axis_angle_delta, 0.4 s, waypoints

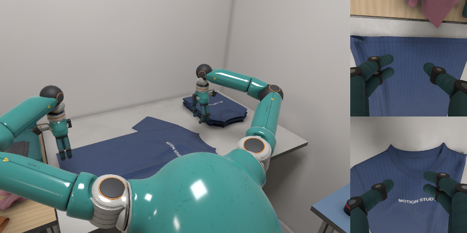R 533 -290 945, 4 1 -100, -100 -7 -4, 47, tips 0 -33 145, 12 31 147, -12 31 146. L 496 324 945, 3 0 -100, 100 7 3, 47, tips 0 33 146, 12 -32 147, -12 -31 147. Base. Camera -372 286 1531, 79 -39 -48, -43 -90 3

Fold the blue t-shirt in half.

right position: 8.8 0.5 -3.6; rotation: -0.16 0.99 -0.02 2.0; gripper: 4.6; thumb: 0.0 0.0 0.0; index: 0.0 0.1 0.0; middle: 0.0 0.0 0.0
left position: 8.3 1.0 -3.6; rotation: -0.07 1.00 0.05 1.8; gripper: 4.6; thumb: 0.0 0.0 0.0; index: 0.0 0.0 0.0; middle: 0.0 0.0 0.0
